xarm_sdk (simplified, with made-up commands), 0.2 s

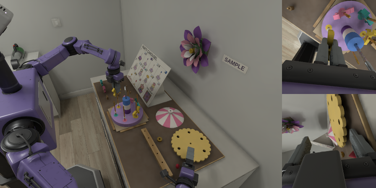R 643 -439 69, 73 66 -18, -13 -12 -98, 94. L 488 50 183, 0 0 -100, 44 -90 0, 11. Camera 280 -686 755, 35 70 -63, 89 -45 -1
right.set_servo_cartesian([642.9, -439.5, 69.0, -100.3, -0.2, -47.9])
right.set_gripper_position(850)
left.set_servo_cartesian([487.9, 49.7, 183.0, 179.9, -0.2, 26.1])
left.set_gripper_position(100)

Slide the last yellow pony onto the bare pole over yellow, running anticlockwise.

right.set_servo_cartesian([643.0, -439.6, 69.0, -100.3, -0.2, -47.9])
left.set_servo_cartesian([487.6, 50.5, 174.8, 179.9, -0.2, 26.1])
left.set_gripper_position(0)
